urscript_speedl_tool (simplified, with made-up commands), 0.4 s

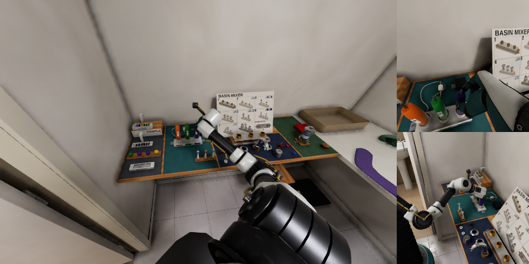R -1 498 659, -52 82 22, 39 -1 92, 8, tips 15 30 124, 15 62 125, 7 44 64, -10 41 57, -21 40 52. Base. Head -44 39. Camera 636, 1 64 77, 100 -1 0

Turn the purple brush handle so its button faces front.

speedl(in_tool([0.000, 0.000, 0.004, 0.34, 0.01, -0.49]), a=5)
rq_move(255)
set_thumb([0.000, 0.000, 0.000])
set_index([0.000, 0.000, 0.000])
set_middle([0.000, 0.000, 0.000])
set_ring([0.000, 0.000, 0.000])
set_little([-0.001, 0.002, -0.002])
set_base([0.000, 0.000, 0.000])
set_head([0.00, 0.00])
